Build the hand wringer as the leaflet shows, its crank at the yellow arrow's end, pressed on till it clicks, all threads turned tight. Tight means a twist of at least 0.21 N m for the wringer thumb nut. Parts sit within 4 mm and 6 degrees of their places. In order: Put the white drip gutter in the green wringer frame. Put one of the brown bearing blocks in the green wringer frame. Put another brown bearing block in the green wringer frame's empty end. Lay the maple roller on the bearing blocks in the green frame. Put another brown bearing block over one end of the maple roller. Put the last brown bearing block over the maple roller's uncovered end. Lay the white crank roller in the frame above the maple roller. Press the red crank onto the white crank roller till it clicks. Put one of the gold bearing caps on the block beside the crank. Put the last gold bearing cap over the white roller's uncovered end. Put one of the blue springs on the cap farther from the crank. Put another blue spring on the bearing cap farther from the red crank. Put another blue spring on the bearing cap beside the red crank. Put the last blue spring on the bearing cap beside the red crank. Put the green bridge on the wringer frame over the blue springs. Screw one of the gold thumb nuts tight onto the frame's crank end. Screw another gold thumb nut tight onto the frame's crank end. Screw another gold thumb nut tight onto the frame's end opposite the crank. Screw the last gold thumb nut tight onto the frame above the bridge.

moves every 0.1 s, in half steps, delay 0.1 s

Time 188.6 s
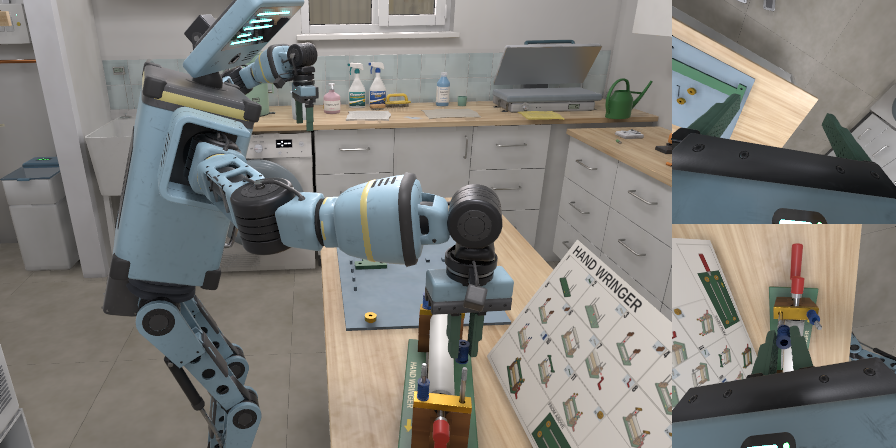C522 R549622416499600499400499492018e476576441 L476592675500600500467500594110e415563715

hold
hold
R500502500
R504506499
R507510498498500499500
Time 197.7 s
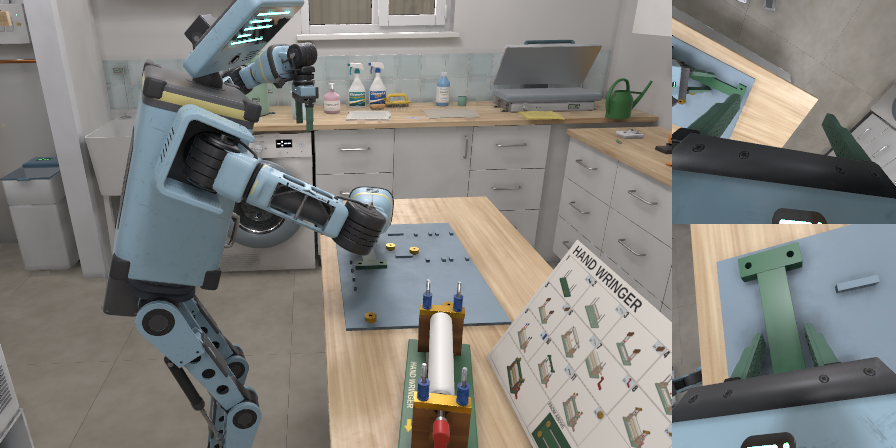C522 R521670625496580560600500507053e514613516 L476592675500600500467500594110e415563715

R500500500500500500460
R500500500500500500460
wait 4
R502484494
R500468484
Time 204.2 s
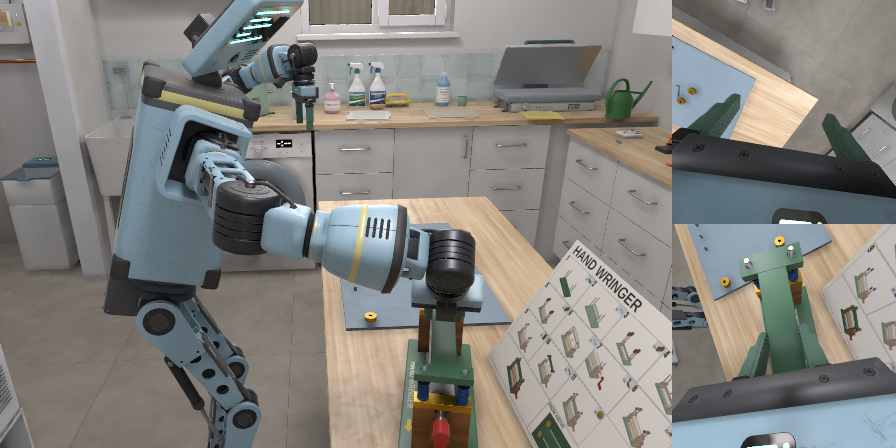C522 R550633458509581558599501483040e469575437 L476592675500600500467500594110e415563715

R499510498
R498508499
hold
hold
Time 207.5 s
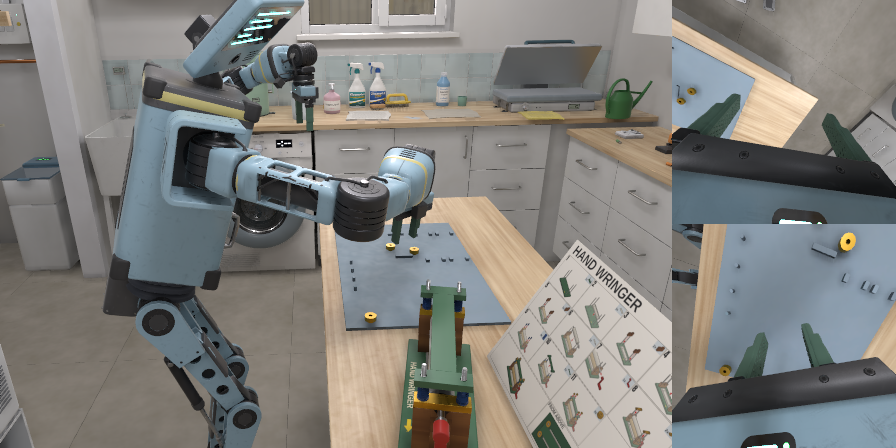C522 R543641563492598517580496559044e515589483 L476592675500600500467500594110e415563715

R495528617489476493500e526508625
R497526617489474493500
R497528615488474491500
R497524609490476491500
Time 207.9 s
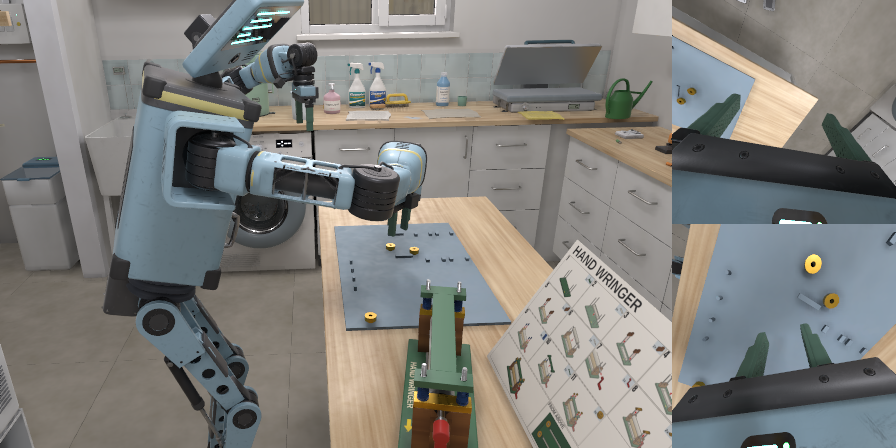C522 R542647588495600507568498574044e521590511 L476592675500600500467500594110e415563715

R497524595491480494500
R499524572493486494500
R499528541497492495500
R500526515499496498500
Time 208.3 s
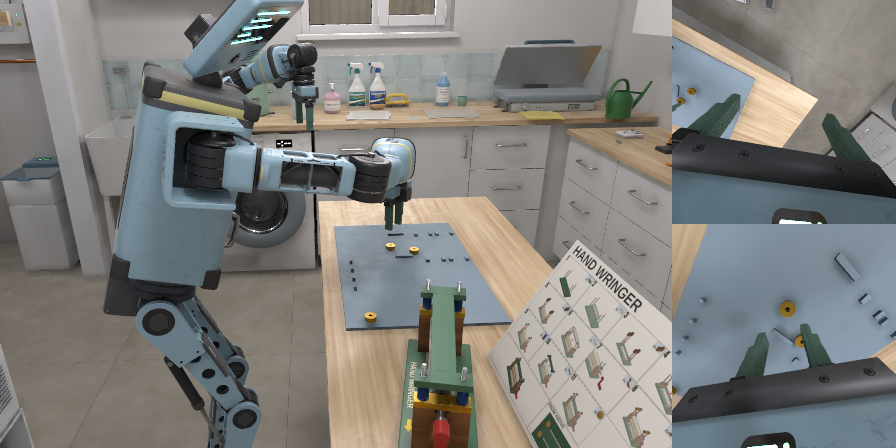C522 R541652609499600499556501583044e518591536 L476592675500600500467500594110e415563715

R501516502
hold
hold
R498514499
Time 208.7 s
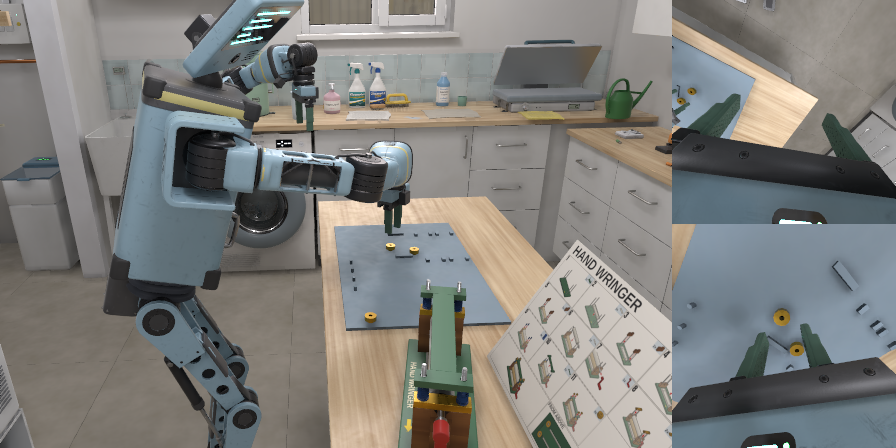C522 R541656611500600498554501584044e517592539 L476592675500600500467500594110e415563715

R496528499502500501500
R494542498
R494546498
R496542501
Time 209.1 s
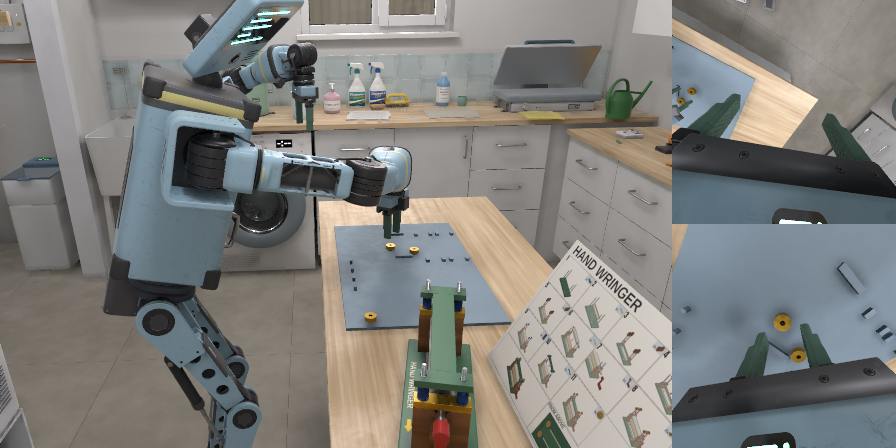C522 R540661611500600499554501584044e517595538 L476592675500600500467500594110e415563715

R498534501
R500530500
R500524500
R500514500
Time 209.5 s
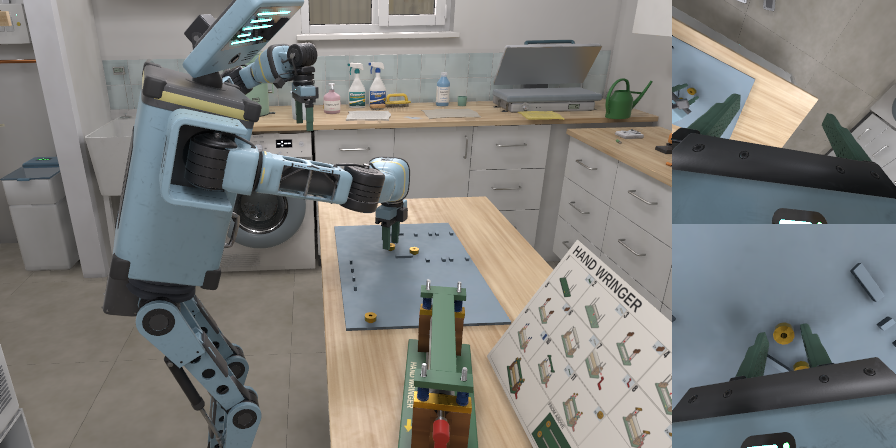C522 R540669611500600499554501584044e515599539 L476592675500600500467500594110e415563715

hold
hold
R500500500500500500460
R502500501500500500460
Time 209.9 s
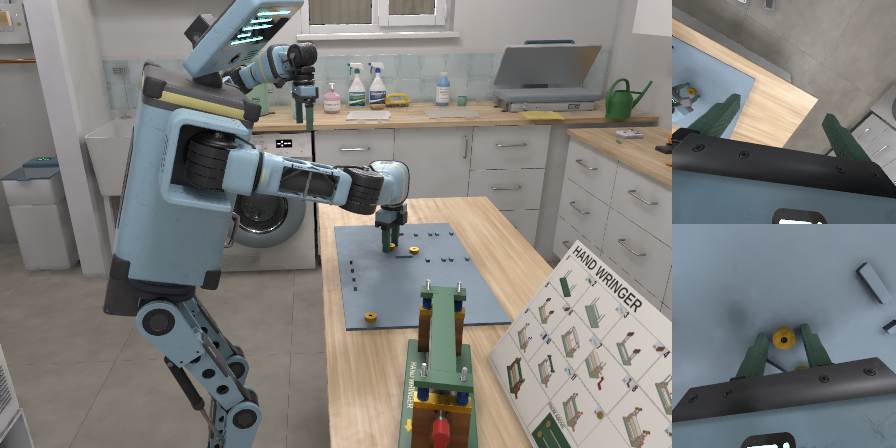C522 R540671611500600499554501584044e515600540 L476592675500600500467500594110e415563715

R500500500500500500462
hold
hold
hold
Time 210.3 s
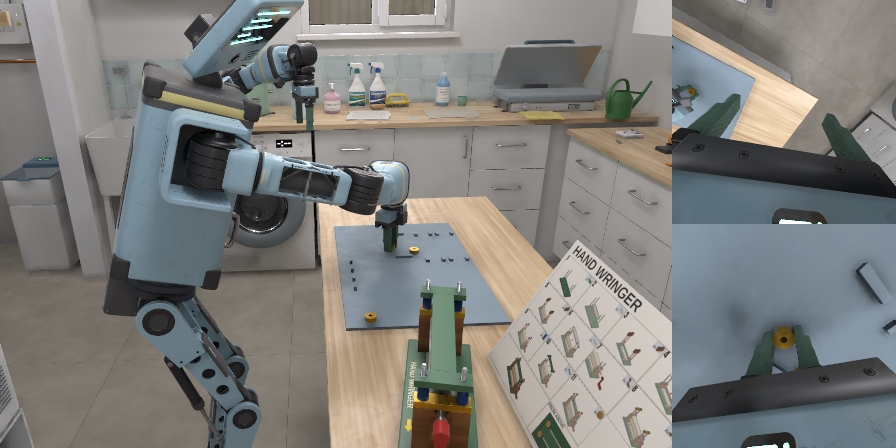C522 R540671611500600499554501584027e515600540 L476592675500600500467500594110e415563715

R501480498
R500460492
R500454471
R497462443
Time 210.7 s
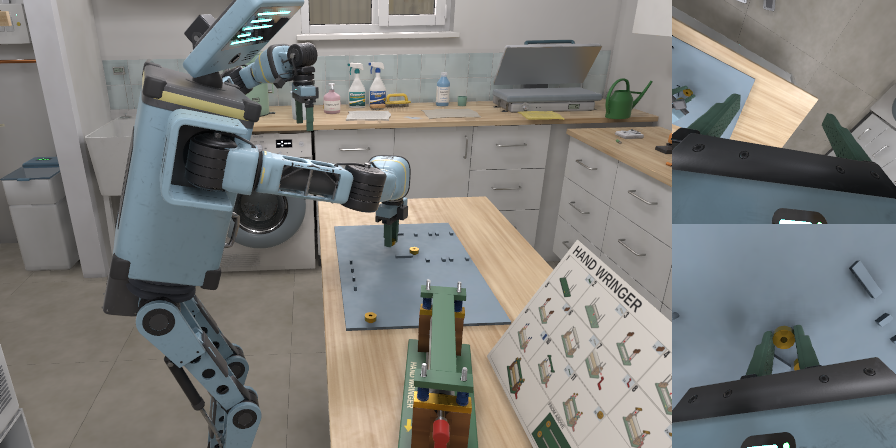C522 R540666610500600500554500584027e516598538 L476592675500600500467500594110e415563715

R498466415
R496466393499498502500
R495466382
R496464379499498502500
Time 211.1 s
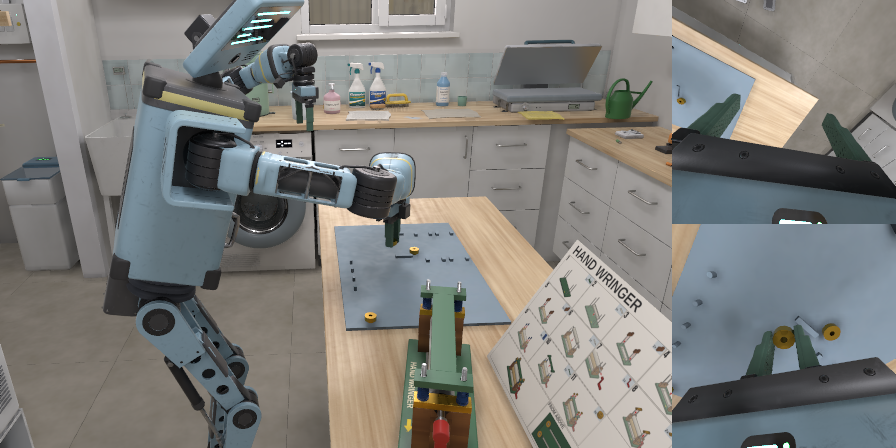C522 R539658590501600500553500585027e520594519 L476592675500600500467500594110e415563715

R496464377499498502500
R494464376
R494466378499498502500
R496466377
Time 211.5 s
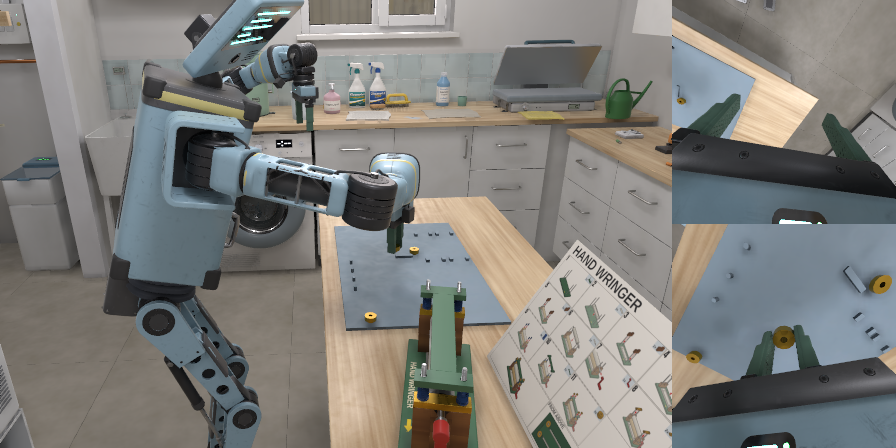C522 R538650564500600500553500585027e518589493 L476592675500600500467500594110e415563715

R496464377
R496464377500498500500
R496464379
R496464377
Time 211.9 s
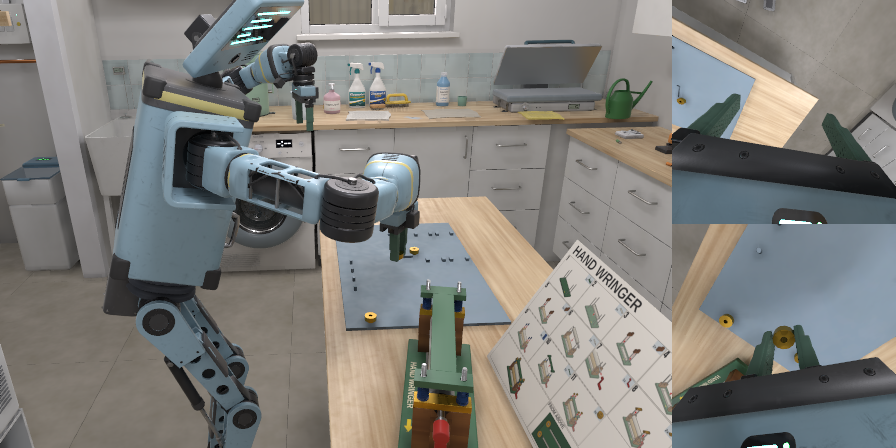C522 R538643537500600500551500586027e508585469 L476592675500600500467500594110e415563715

R496464379498498501500
R496464377
R496466379500498500500
R496464377
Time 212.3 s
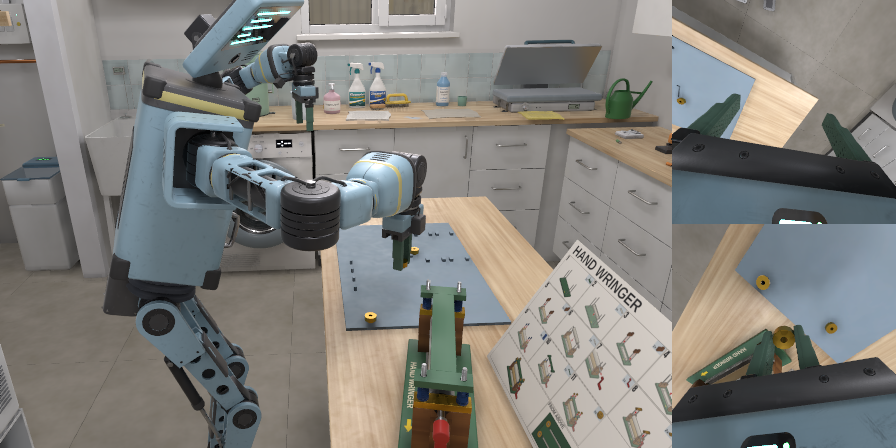C522 R537635511500600500550500586027e492580451 L476592675500600500467500594110e415563715

R496464377
R498466379500498500500
R496470379
R496472377
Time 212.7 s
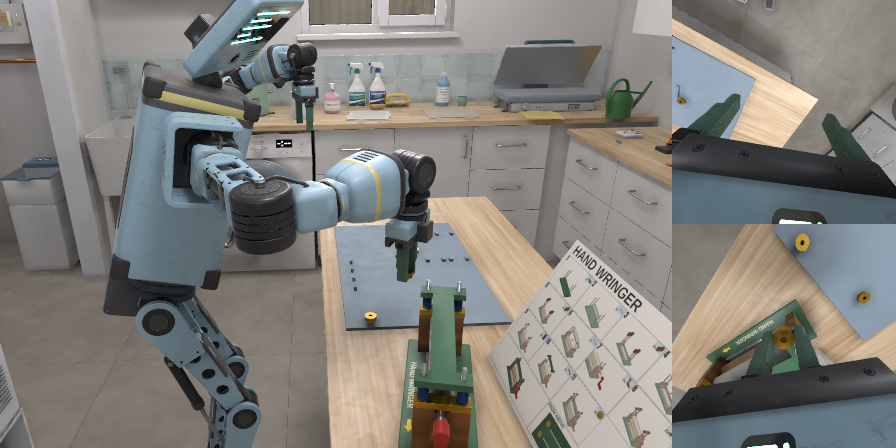C522 R536627484500600501549500587027e475576440 L476592675500600500467500594110e415563715

R497476375498498499500e446496477
R497482373e453504483
R495488372e459500489
R495492372e469496492
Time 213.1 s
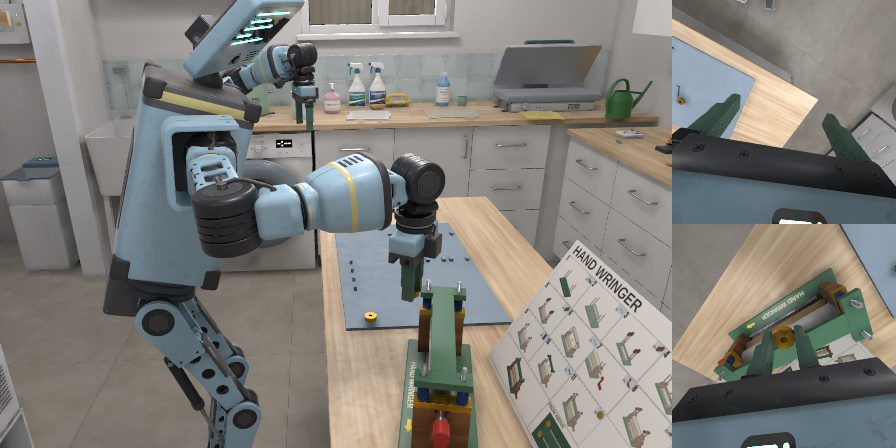C522 R536623457500600500548500588027e463575435 L476592675500600500467500594110e415564715

R497498375498498501500e483500495
R498498377498498499500
R498500392
R498504410498498499500
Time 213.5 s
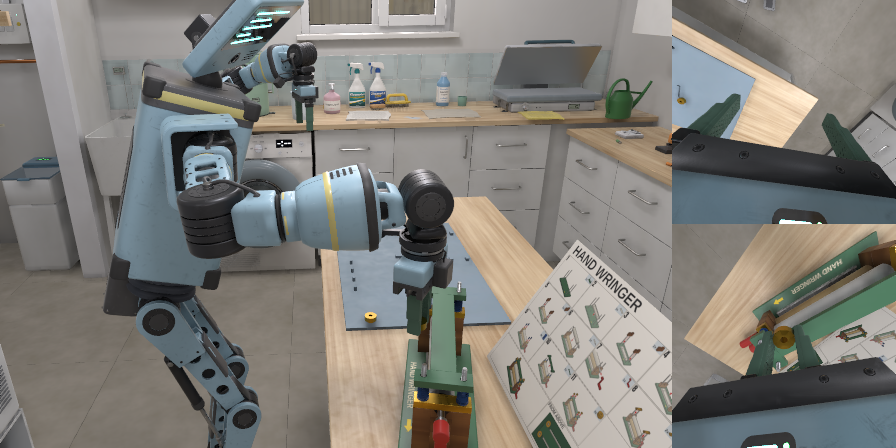C522 R535622430499600500548500588027e458574434 L476592675500600500467500594110e415563715

R500510440
R501516467
R501514488
hold
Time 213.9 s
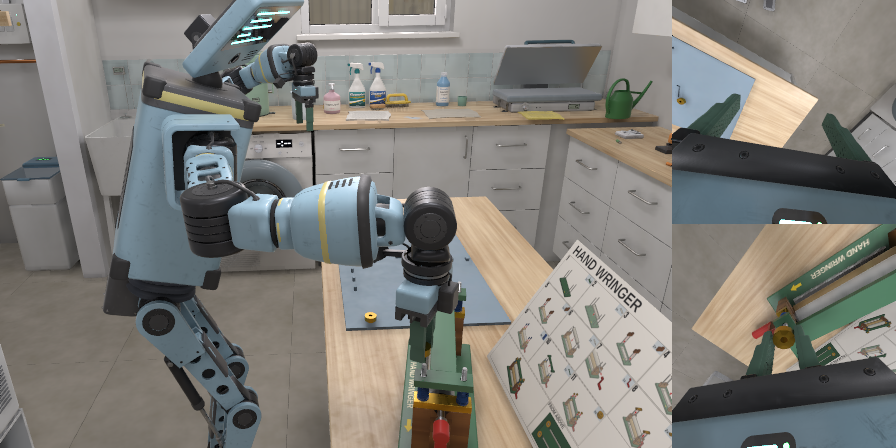C522 R534624418499600500547501588027e459574434 L476592675500600500467500594110e415563715

R500500500
hold
R500500500
R504504501
R506508502
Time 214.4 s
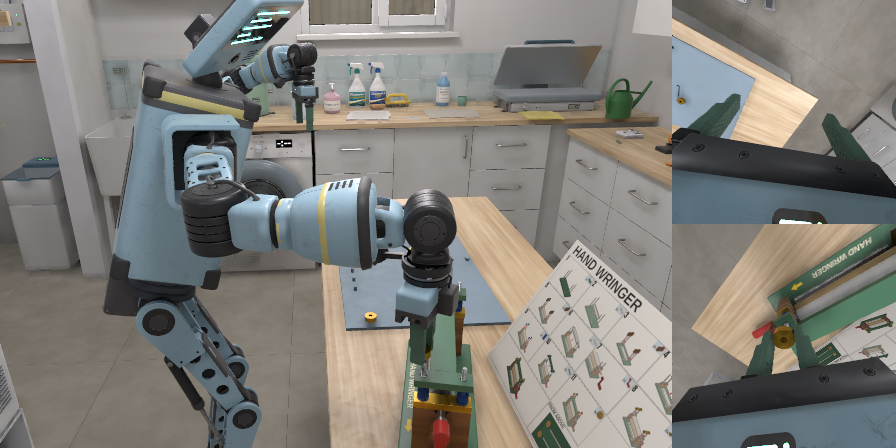C522 R534625418499600500547501588027e459574434 L476592675500600500467500594110e415563715

R506510502498500499500
R504510499
R502510499
R500510500
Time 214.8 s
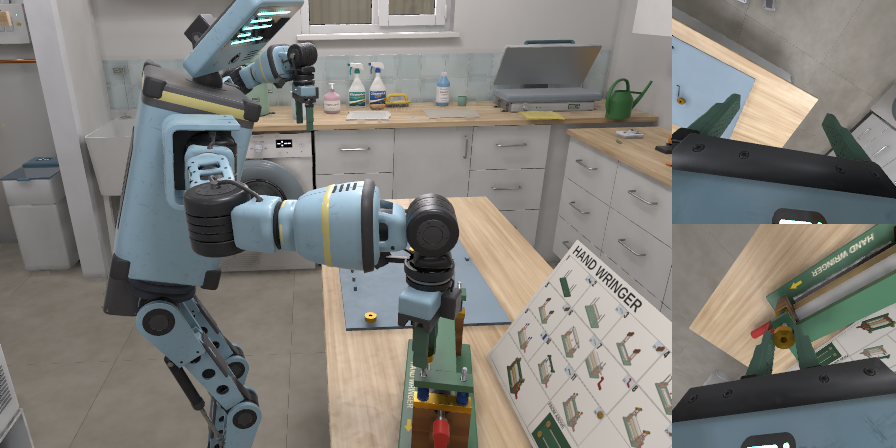C522 R536627418499600499547501588027e460574434 L476592675500600500467500594110e415563715

R500512500
R500512500500502500500
R500510500
R500510500
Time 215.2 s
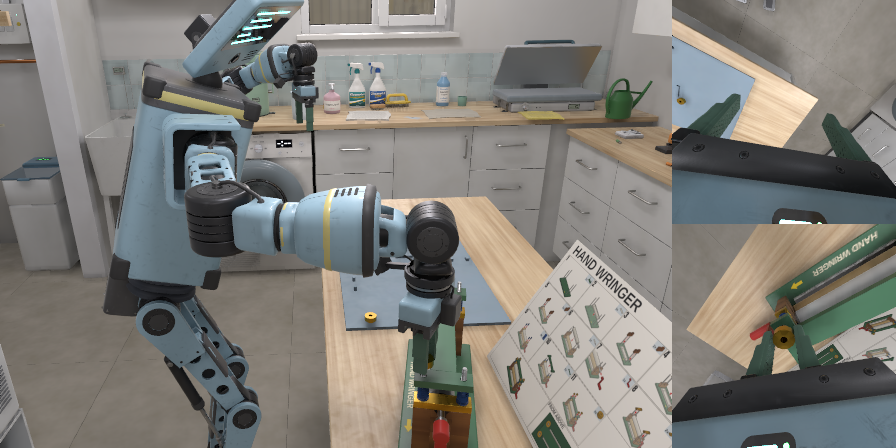C522 R536629418499600499547501588027e460574434 L476592675500600500467500594110e415563715

R500510500
R500512500
R500510500
R500504500
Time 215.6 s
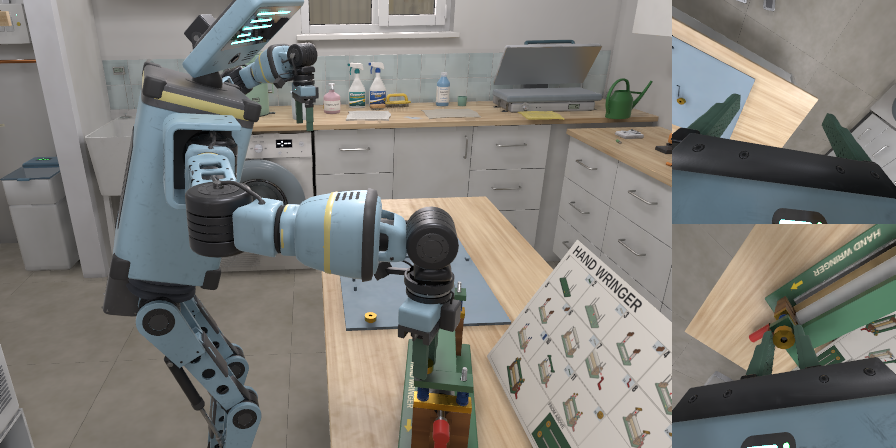C522 R536632418499600499547501588027e460574434 L476592675500600500467500594110e415563715

hold
hold
R500500500500524500500
R500500500500552500500
R500500500500578500500
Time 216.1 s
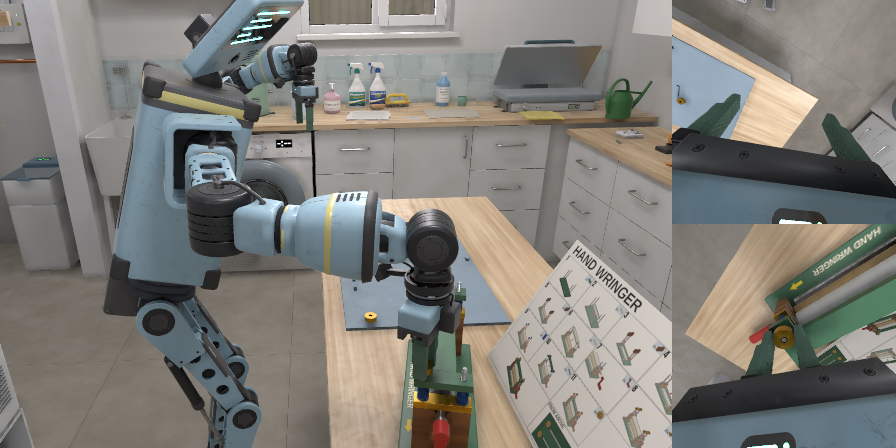C522 R536632419499600499553501585027e460574434 L476592675500600500467500594110e415563715

R500500500501598498500
R500502500501606498500e501506498
R500502500500608500500
R500500500501608498500
